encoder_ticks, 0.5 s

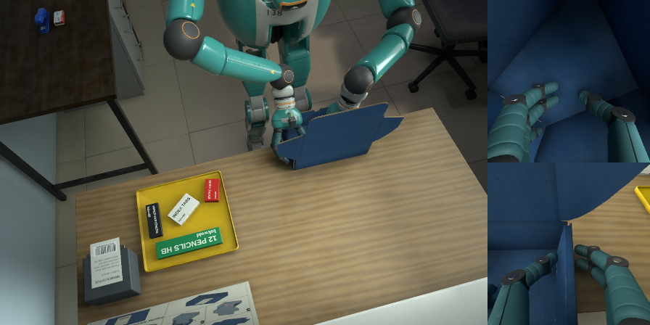R joints 88 37 -107 104 25 -70 -157, 530 -94 814, 72 -5 -70, 0 -100 7, 25, tips 0 -25 145, 12 17 147, -12 18 146. L joints 55 25 -44 85 52 -87 -79, 500 42 802, 12 -20 -97, 67 74 -7, 28, tips 0 22 145, 12 -24 147, -12 -23 147. Torso joints 481. Base. Camera 1038 -294 1774, -48 5 -88, 22 97 -6
3047,2473,825,3236,2331,1256,263,25,0,-25,145,12,17,147,-12,18,146,2676,2334,1552,3015,2634,1059,1154,28,0,22,145,12,-24,147,-12,-23,147,481,0,0,2048

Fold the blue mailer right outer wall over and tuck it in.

3050,2474,827,3235,2333,1257,261,17,0,-23,146,12,7,147,-12,11,146,2670,2330,1549,2995,2635,1074,1142,47,0,38,148,12,-27,148,-12,-23,147,480,0,0,2048
